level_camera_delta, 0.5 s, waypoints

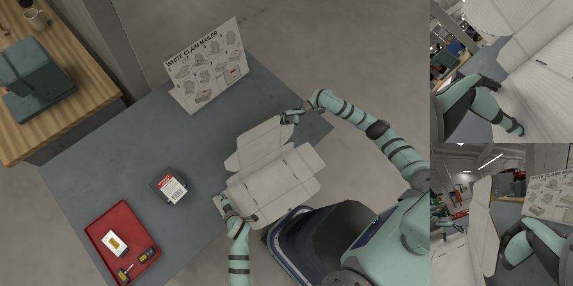R 306 942 428, -32 57 -76, -93 -4 36, 0, tips 17 37 68, 16 32 101, 5 37 62. L 63 1073 120, 9 99 11, 54 4 -84, 81, tips 14 9 104, 18 -89 104, 3 -90 105. Base. Camera 1887, 0 93 36, 100 0 0

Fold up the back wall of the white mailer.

R490509546489527507500t501501500i499507504m500500500 L500509499498499498484t501486503i500500500m500524501 B500500500
